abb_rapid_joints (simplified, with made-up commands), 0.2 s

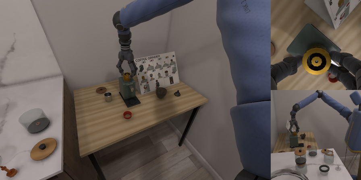R joints 128 21 -137 89 -59 35 -71, 865 -190 215, 0 0 -100, -71 -70 0, 51, tips 0 -37 177, 15 37 178, -15 35 178. Torso joints 565. Base. Head -17 37. Camera 140 -31 635, 76 -23 -61, -30 -96 0
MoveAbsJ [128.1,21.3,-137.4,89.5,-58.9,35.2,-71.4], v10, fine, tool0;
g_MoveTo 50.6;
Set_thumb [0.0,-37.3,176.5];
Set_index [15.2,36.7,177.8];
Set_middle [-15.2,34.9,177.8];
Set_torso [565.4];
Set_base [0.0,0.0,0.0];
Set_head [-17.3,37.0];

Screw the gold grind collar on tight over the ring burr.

MoveAbsJ [125.7,23.4,-132.6,88.7,-64.0,32.9,-47.8], v100, fine, tool0;
g_MoveTo 36.0;
Set_thumb [0.0,-21.7,172.8];
Set_index [15.2,25.1,175.8];
Set_middle [-15.2,24.0,175.3];
Set_head [-17.1,37.0];
